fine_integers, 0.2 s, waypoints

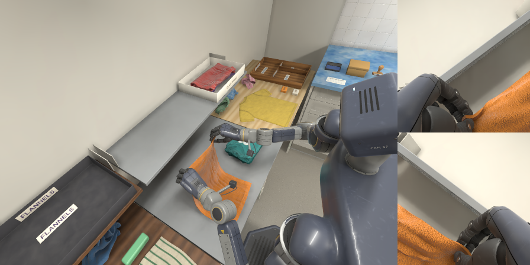R 520 -121 266, 69 18 -70, 67 18 72, 1, tips 16 41 123, 21 58 125, 4 56 124, -13 52 122, -28 54 109. L 520 116 265, 69 -19 -70, -67 18 -72, 0, tips 16 -41 123, 21 -56 125, 4 -56 125, -13 -51 122, -28 -53 109. Base. Camera 186 433 978, 43 -56 -71, -84 -54 -8
52018,-12070,26598,15355,20021,8415,91,1581,4104,12276,2089,5761,12523,375,5628,12411,-1261,5226,12196,-2795,5439,10934,52016,11625,26545,-15344,20117,-8494,0,1602,-4141,12287,2059,-5583,12526,441,-5624,12474,-1280,-5072,12159,-2775,-5264,10944,0,0,0

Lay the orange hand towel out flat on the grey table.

54263,-12098,24580,15614,20309,8118,0,1682,5013,11946,2037,4964,12244,381,5518,12362,-1262,5220,12197,-2789,5435,10935,54358,11670,24538,-15492,20345,-8170,0,1679,-4998,11953,2047,-4846,12266,383,-5360,12385,-1281,-5110,12161,-2756,-5338,10944,9,-6,-1
